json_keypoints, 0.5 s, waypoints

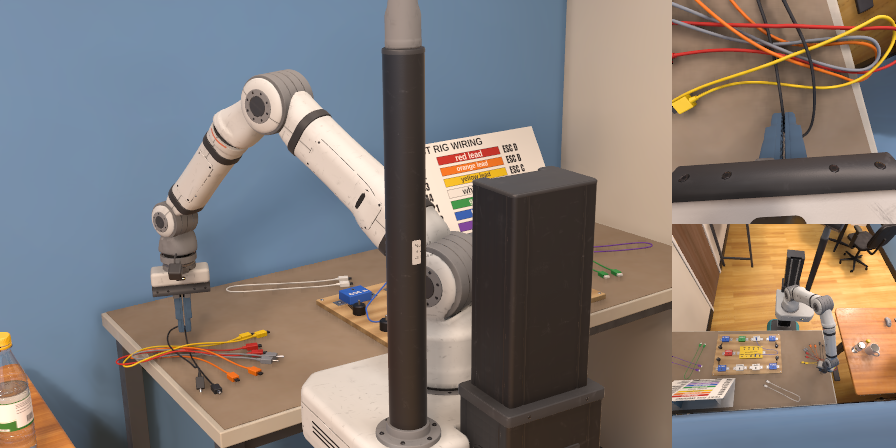R 611 248 855, 0 0 -100, 29 96 0, 2. Base. Camera -1044 737 1576, 85 -43 -29, -46 -89 -3
{"arm": {"points": [611.0, 247.8, 975.3, 608.0, 237.1, 855.3, 614.4, 258.4, 855.3]}, "base": [0.0, 0.0, 0.000]}

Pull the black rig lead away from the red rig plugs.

{"arm": {"points": [616.8, 231.9, 1090.0, 613.4, 220.1, 970.0, 620.4, 243.2, 969.9]}}
